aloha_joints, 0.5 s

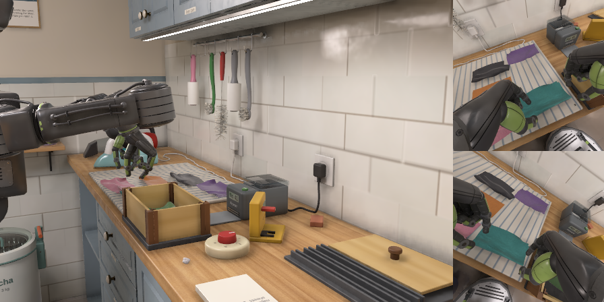R joints 100 27 -94 115 -105 82 -77, 422 -16 117, -22 20 -96, 96 -15 -25, 15, tips 15 26 124, 15 68 125, 7 43 74, -10 40 66, -22 39 60. L joints 73 49 -64 117 76 -77 66, 437 106 118, -29 -35 -89, -96 15 25, 15, tips 15 -26 124, 15 -68 125, 6 -43 74, -10 -40 66, -21 -39 60. Torso joints 435. Base. Camera -85 -1236 406, 56 81 -17, 82 -57 -1
[1.266, 0.862, -1.125, 2.050, 1.322, -1.344, 1.153, 0.16, 0.015, -0.026, 0.124, 0.015, -0.068, 0.125, 0.006, -0.043, 0.074, -0.010, -0.040, 0.066, -0.021, -0.039, 0.060, 1.742, 0.473, -1.638, 2.010, -1.840, 1.436, -1.348, 0.16, 0.015, 0.026, 0.124, 0.015, 0.068, 0.125, 0.007, 0.043, 0.074, -0.010, 0.040, 0.066, -0.022, 0.039, 0.060, 0.435, 0.000, 0.000, 0.000]

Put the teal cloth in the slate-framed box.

[1.165, 0.907, -1.151, 2.030, 1.299, -1.268, 1.093, 0.15, 0.015, -0.026, 0.124, 0.015, -0.068, 0.125, 0.006, -0.043, 0.074, -0.010, -0.040, 0.066, -0.021, -0.039, 0.060, 1.657, 0.419, -1.691, 1.969, -1.904, 1.394, -1.319, 0.16, 0.015, 0.025, 0.124, 0.015, 0.068, 0.125, 0.007, 0.043, 0.074, -0.010, 0.040, 0.066, -0.022, 0.039, 0.060, 0.435, 0.000, 0.000, 0.000]
